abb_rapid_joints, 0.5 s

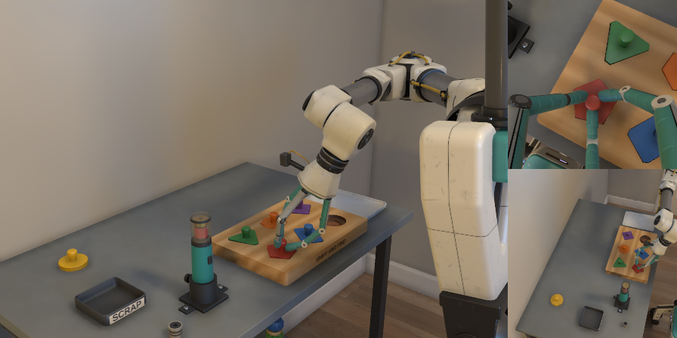R joints 97 46 -92 138 -117 79 10, 433 -54 837, 41 19 -89, -6 -97 -23, 15, tips 0 -12 199, 12 8 198, -13 8 199. Torso joints 252. Base. Camera -184 850 1425, 57 -74 -36, -80 -61 0
MoveAbsJ [96.8,46.4,-91.9,137.5,-116.9,78.7,10.0], vmax, fine, tool0;
g_MoveTo 15.0;
Set_thumb [0.0,-12.4,199.0];
Set_index [12.1,7.6,198.1];
Set_middle [-13.0,7.6,198.8];
Set_torso [251.7];
Set_base [0.0,0.0,0.0];

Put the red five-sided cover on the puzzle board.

MoveAbsJ [96.4,46.5,-92.1,137.4,-117.4,78.6,9.9], vmax, fine, tool0;
g_MoveTo 17.6;
Set_thumb [0.0,-13.8,198.9];
Set_index [14.0,9.0,198.8];
Set_middle [-13.7,8.5,198.6];
Set_base [-0.1,0.1,0.0];
